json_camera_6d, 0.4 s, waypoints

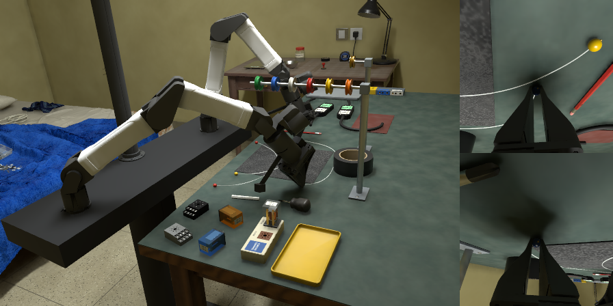R 203 88 1149, 61 53 58, -52 -28 80, 11. L 247 -55 1464, 44 83 33, 15 -43 89, 10. Camera 576, -8 -91 -40
{"right": {"position": [0.203, 0.088, 1.149], "rotation": [-0.591, 0.800, -0.106, -0.524, -0.280, 0.804], "gripper": 0.011}, "left": {"position": [0.247, -0.055, 1.464], "rotation": [-0.886, 0.343, 0.312, 0.146, -0.432, 0.890], "gripper": 0.010}}

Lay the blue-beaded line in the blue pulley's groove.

{"right": {"position": [0.174, 0.081, 1.138], "rotation": [-0.589, 0.801, -0.109, -0.521, -0.273, 0.809], "gripper": 0.009}, "left": {"position": [0.236, -0.077, 1.458], "rotation": [-0.860, 0.341, 0.381, 0.222, -0.421, 0.879], "gripper": 0.007}}
